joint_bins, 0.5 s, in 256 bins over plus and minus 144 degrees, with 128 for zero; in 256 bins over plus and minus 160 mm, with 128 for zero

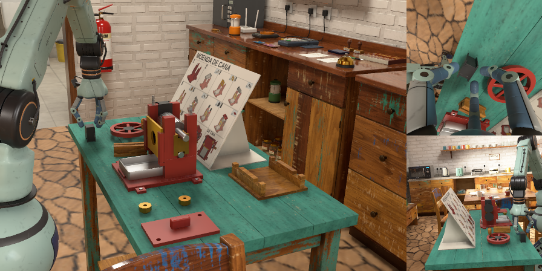R joints -62 33 95 -12 47 71, 230 472 60, 0 2 -100, 100 -4 0, 39, tips 0 -40 146, 18 10 147, -18 11 146. Torso joints 206. Base. Camera -23 -994 540, 38 86 -34, 92 -39 2

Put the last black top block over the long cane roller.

128 129 128 128 127 128 69 128 128 128 128 128 128 128 128 128 128 128 128 128
